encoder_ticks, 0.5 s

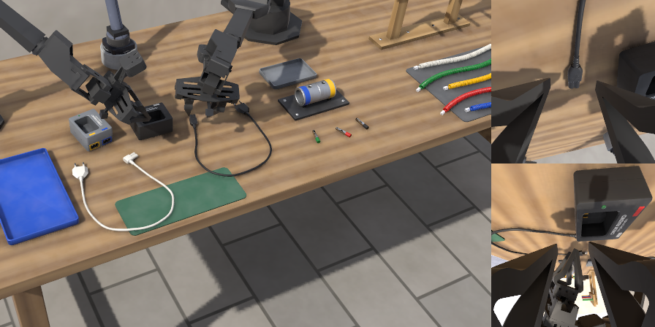R joints 40 9 119 63 33 -92, 340 -106 889, 8 71 -70, -99 13 1, 30. L joints 49 57 33 18 106 -156, 362 30 852, -40 1 -92, -42 -89 17, 44. Camera 1464 -692 1910, -57 46 -68, 58 82 6
2502,2149,3398,2770,2424,1004,30,2607,2702,2419,2248,3249,276,44

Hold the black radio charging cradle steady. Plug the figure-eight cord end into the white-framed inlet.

2507,2156,3400,2786,2415,987,30,2613,2709,2420,2235,3245,278,32
